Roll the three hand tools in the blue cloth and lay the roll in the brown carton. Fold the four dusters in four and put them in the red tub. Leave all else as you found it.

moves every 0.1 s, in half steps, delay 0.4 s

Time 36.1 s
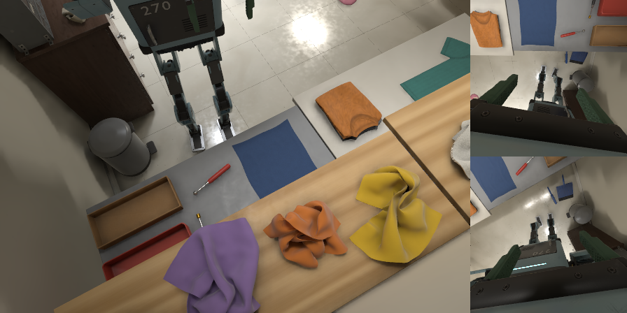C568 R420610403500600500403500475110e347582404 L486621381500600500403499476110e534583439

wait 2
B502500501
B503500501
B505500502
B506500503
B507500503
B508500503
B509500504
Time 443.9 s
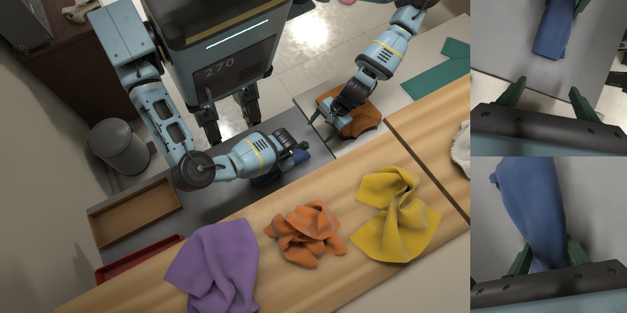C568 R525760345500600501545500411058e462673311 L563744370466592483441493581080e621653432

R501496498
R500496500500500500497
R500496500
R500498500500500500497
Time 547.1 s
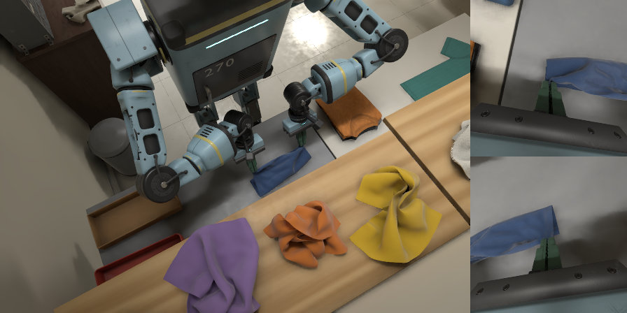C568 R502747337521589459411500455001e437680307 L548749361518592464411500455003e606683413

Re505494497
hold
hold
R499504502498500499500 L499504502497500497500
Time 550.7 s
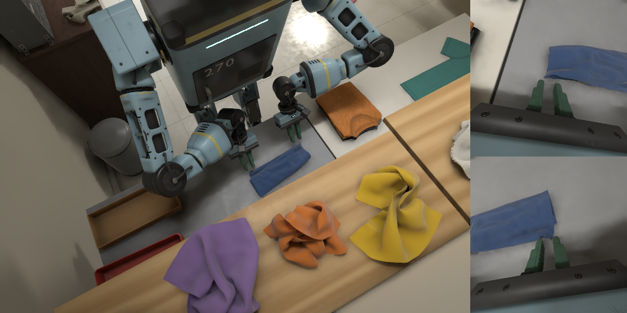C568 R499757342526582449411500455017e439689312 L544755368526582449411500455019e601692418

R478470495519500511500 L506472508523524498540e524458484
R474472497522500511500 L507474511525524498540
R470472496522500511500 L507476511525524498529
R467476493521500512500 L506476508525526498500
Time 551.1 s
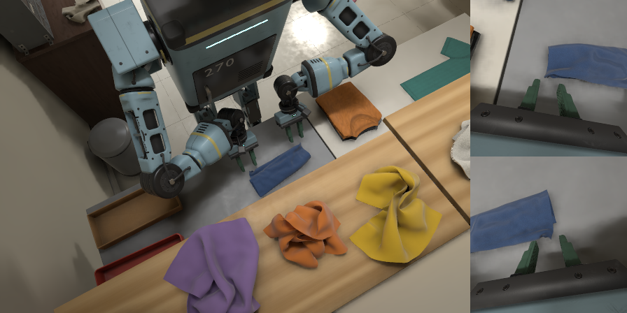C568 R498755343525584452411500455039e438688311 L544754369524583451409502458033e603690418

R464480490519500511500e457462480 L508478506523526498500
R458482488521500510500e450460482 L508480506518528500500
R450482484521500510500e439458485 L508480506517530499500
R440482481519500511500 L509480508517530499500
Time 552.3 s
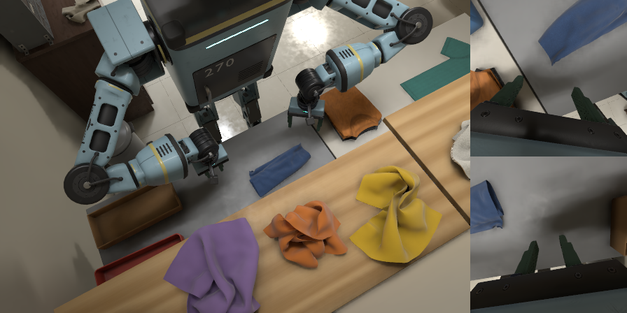C568 R468741334503600496411501454039e400663303 L549740373507598484404510525091e614665412

R428500476502500501500e433476543 L508500499509534502500
R428502476503502503500 L507500501509532502500
R427500475 L508500499507532501500
R431500476502500501500 L507500498506530502500
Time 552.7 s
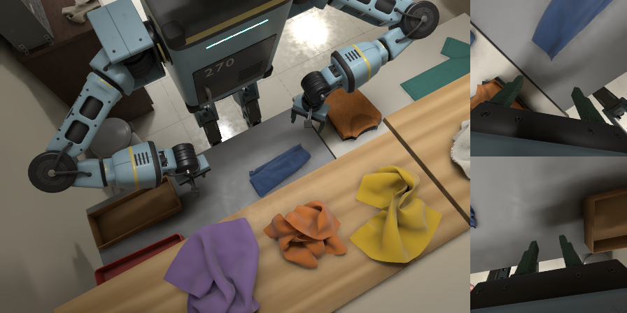C568 R450740328497600506411500454039e383656309 L552738374503600493414506551091e615659411

R458500485 L503500500504518501500
hold
hold
L501500498500500500500
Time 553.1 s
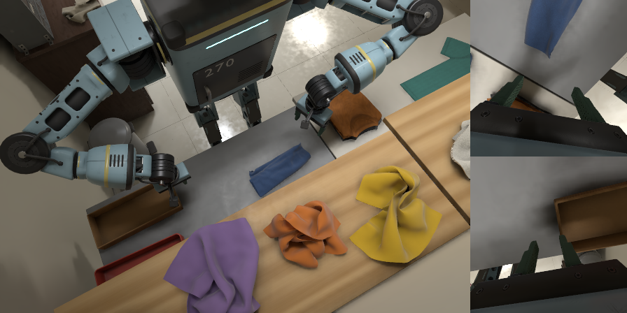C568 R436740323497600508411500455039e368651320 L553739374501600498427502569091e616656410

R500500500
hold
R500502500
R497514500
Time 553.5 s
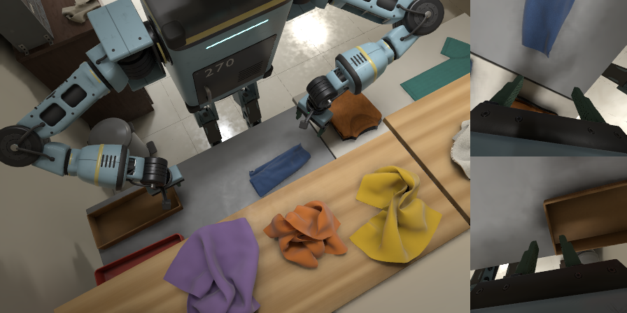C568 R431740321496600508411500455039e364649324 L554739374500600500433500574091e616655410

R497526500498500499500
R497530500
R496528499497500500500
R494528500497500500500
R497530500
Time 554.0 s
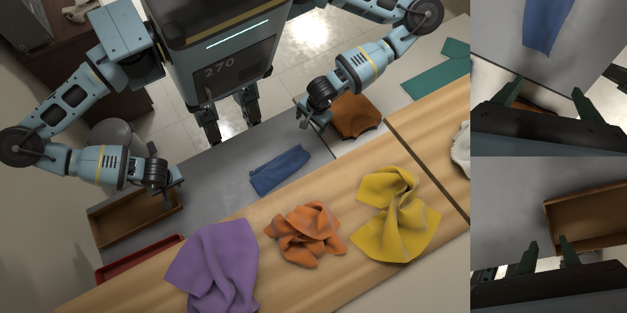C568 R430742321496600508411500455039e365650324 L554738374500600500433500574091e616655410

R496530502498500499500
R497528500497500497500
R497516500
R500504500
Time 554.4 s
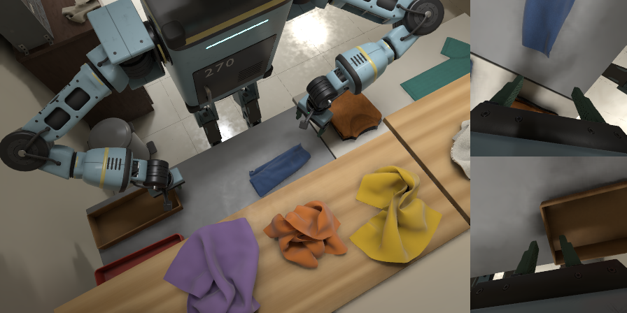C568 R429749321497600506411500455039e366652323 L554738374500600500433500574091e616655410

hold
hold
R500500500500500500496
hold
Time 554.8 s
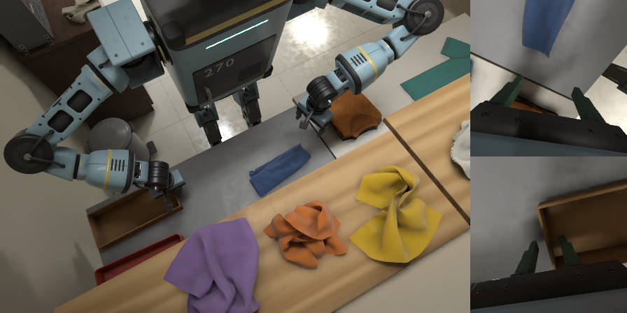C568 R429754321498600505411500455039e367654322 L554738374500600500433500574091e616655410

R500500500500500500496
hold
R500500500500500500496
hold
R500500500500500500496
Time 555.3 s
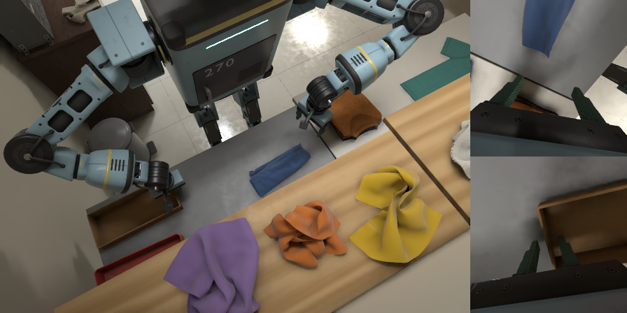C568 R429754321498600505411500455035e367654322 L554738374500600500433500574091e616655410

hold
R500500500500500500496
hold
R500500500500500500496
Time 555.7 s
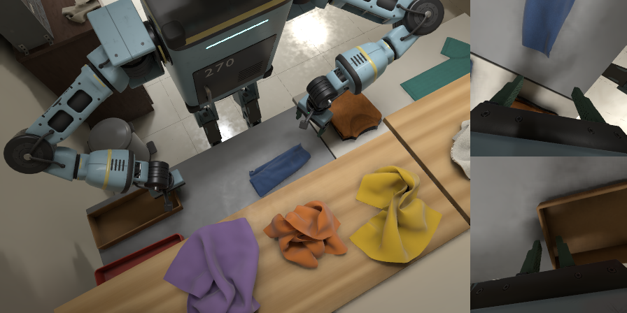C568 R429754321498600505411500455027e367654322 L554738374500600500433500574091e616655410

hold
R500500500500500500496
hold
R500500500500500500497
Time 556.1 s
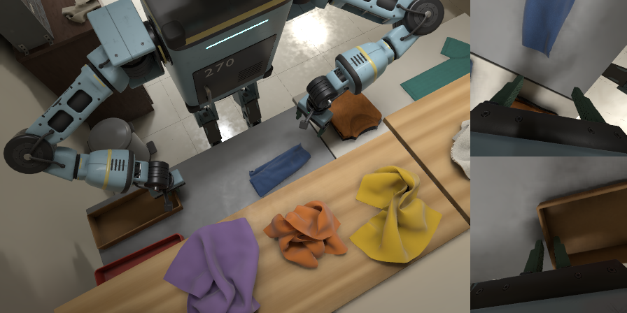C568 R429754321498600505411500455019e367654322 L554738374500600500433500574091e616655410

hold
R500500500500500500497
hold
hold
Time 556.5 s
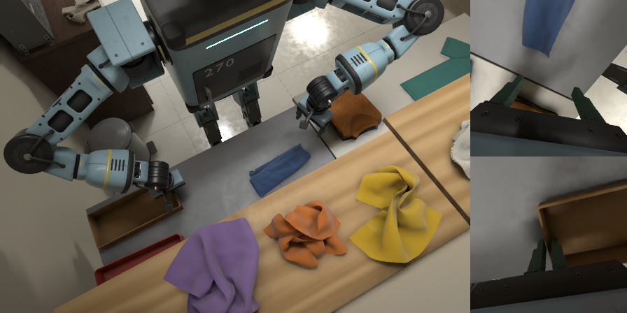C568 R429754321498600505411500455011e367654322 L554738374500600500433500574091e616655410

hold
hold
R500500500500500500506
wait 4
R516500509
R533500517
R540500521e534512471
R540500521
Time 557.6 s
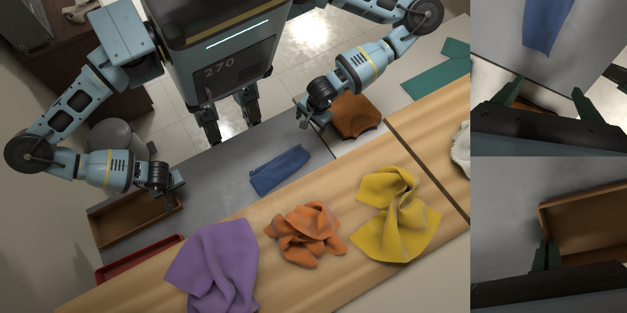C568 R429754321498600505411500455003e367654322 L554738374500600500433500574091e616655410

R541500519
R540500521
R539500519
R539500519
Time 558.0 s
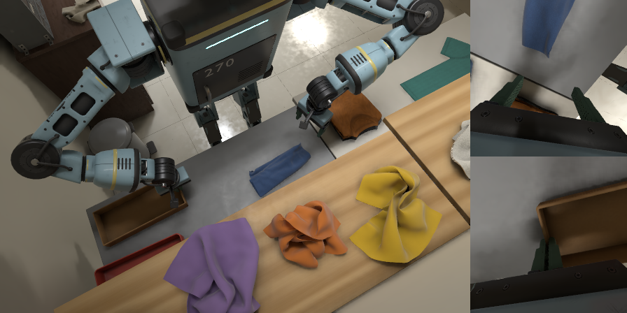C568 R435754324498600505411500455003e371656318 L554739374500600500433500574091e616655410

R540500521
R539500519
R539500519
R539500519e544514482
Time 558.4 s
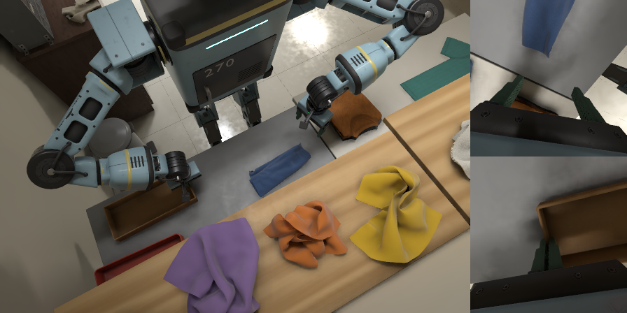C568 R442754328498600505411500455003e379659313 L554738374500600500433500574091e616655410

R540500521
R539500519
R539500519
R539500519
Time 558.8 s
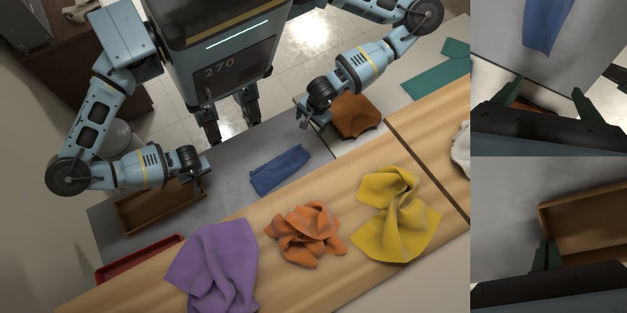C568 R452754333498600505411500455003e387664309 L554738374500600500433500574091e616655410

R540500521
R540500521
R539500519
R539500519e548512493
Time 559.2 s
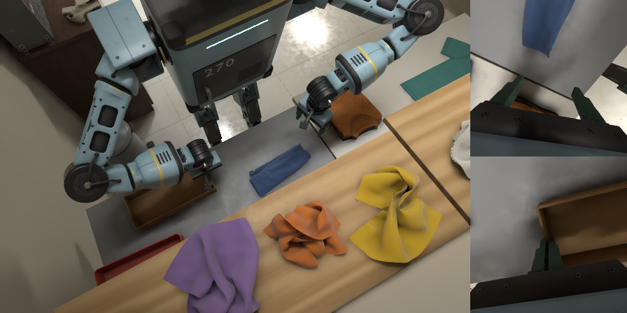C568 R461754337498600505411500455003e397668306 L554738374500600500433500574091e616655410

R539500519
R540500521
R540500521
R537500518
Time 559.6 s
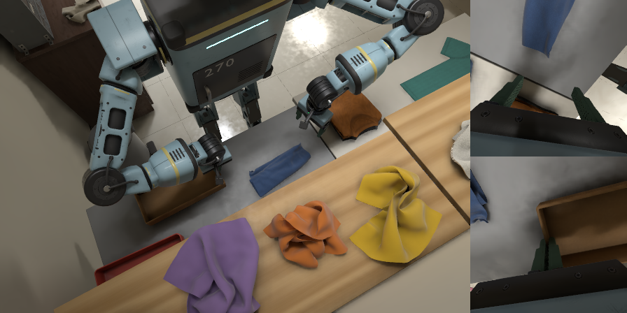C568 R469754342498600505411500455003e407672304 L554738374500600500433500574091e616655410

R522500511
hold
hold
hold
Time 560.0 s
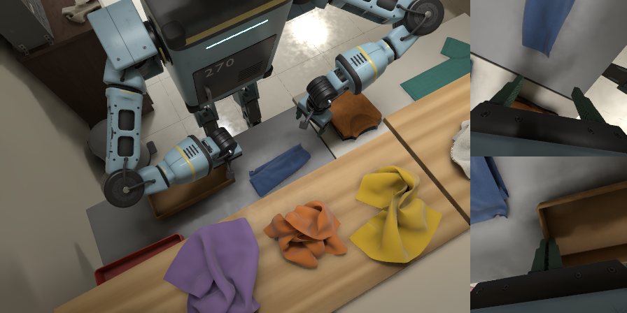C568 R478754346497600505411500455003e417675304 L554738374500600500433500574091e616655410

hold
R500500500500500500527
hold
hold
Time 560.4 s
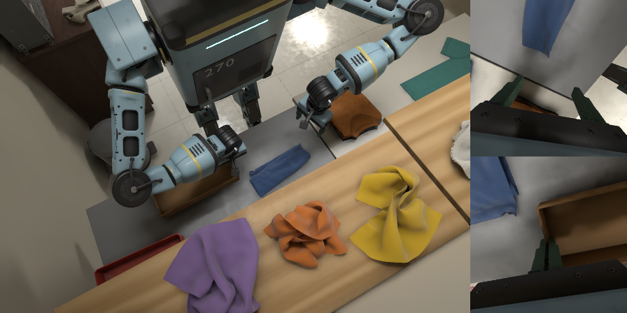C568 R481753348498600505411500455003e420676304 L554738374500600500433500574091e616655410

hold
hold
hold
hold
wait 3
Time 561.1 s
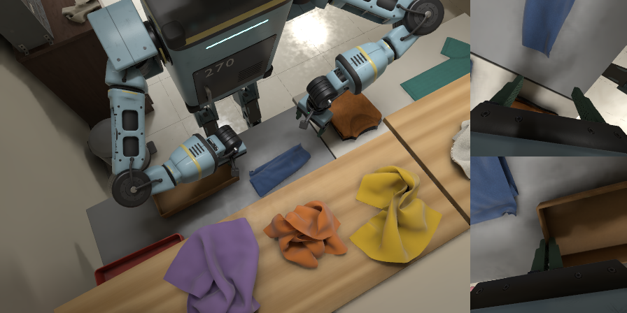C568 R481753348498600505411500455004e420676304 L554738374500600500433500574091e616655410

R501480498
R501458498
R501450498e502470488
R501454498
R500472500
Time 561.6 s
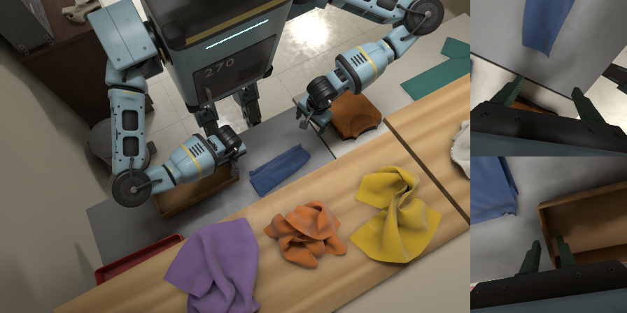C568 R481753348498600505411500455030e420676304 L554738374500600500433500574091e616655410

R500492500
hold
hold
R508496494500484500540 L500502494500502500500
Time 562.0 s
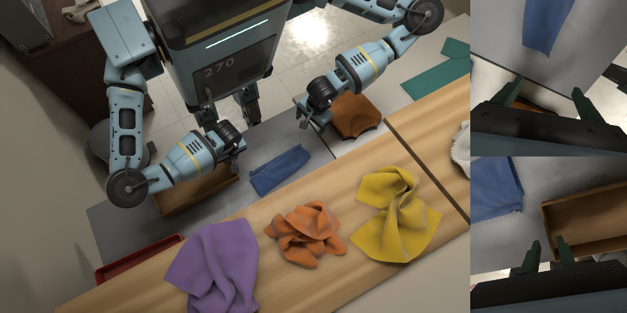C568 R481744347498600504411500455030e420671302 L554738374500600500433500574091e615655410

R516492487500468497540 L497504487500504500500
R520492485500464497540 L497506485500504500500
R518494484500464500540 L497506485500504500500
R518494484498464499540 L497506485
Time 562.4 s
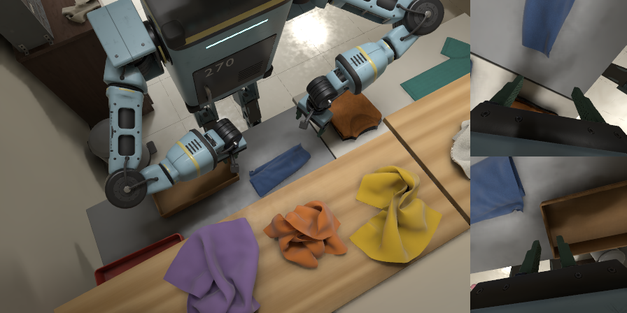C568 R481743347498600505411500455030e420671302 L554739374500600500433500574091e615655410

R517494486500464497537 L496506486500504500500
R518496484500464497500e516478493 L496506486
R518498484498464499500 L497506485500502500500
R518500484498464499500 L500508484499504502500
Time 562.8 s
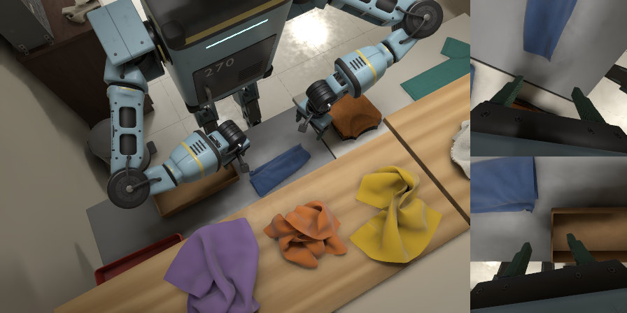C568 R485741344498600504425501434073e424667300 L553740371500600500435500576091e614656407

R518502484500464500500 L500508484
R517502483500464500500 L500508484500504500500
R517502483498464499500 L499508483
R518504484498464499500 L499508483500504500500
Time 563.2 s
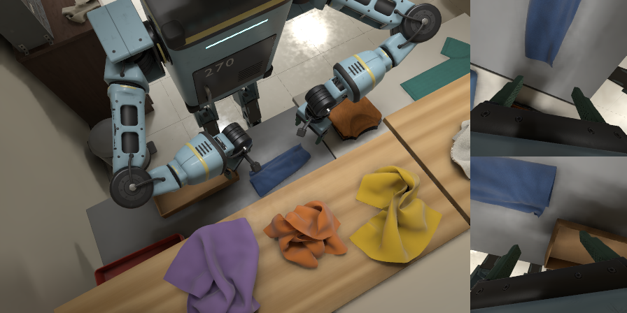C568 R489740341499600503447502416110e427663299 L552741368500600500437500578091e613656404

R518504484498464499500 L500508484
R517504483498464499500 L502508486500502500500
R517506483498464499500e515486497 L500508487500504500500
R516506484498464499500 L499508489
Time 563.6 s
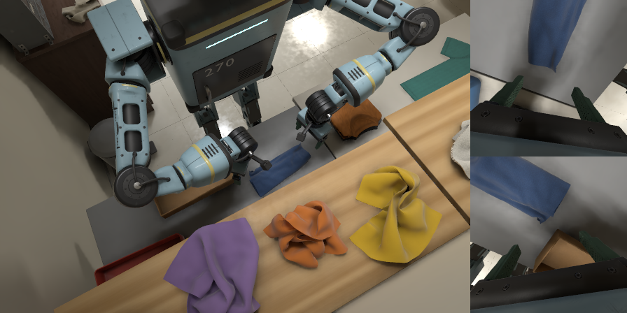C568 R493741337498600502472501404110e431661299 L552743364500600500439500579091e612657402

R516506484498464499500 L499508492500502500500
R514508486501466498500 L499508492500502500500
R513512487500466500500 L500508494
R512516486498464499500 L498508496
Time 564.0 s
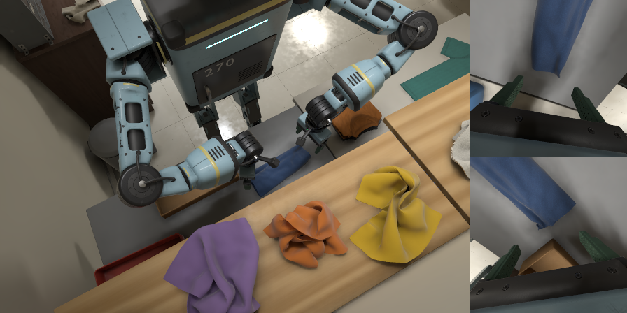C568 R497742334499600501500501400110e434659298 L552745361500600500441500581091e611658400

R510520488498464499500 L498508496
R507524488500464500500 L498510496
R509524489500466500500 L500508497
R505514494500480500500 L500504500
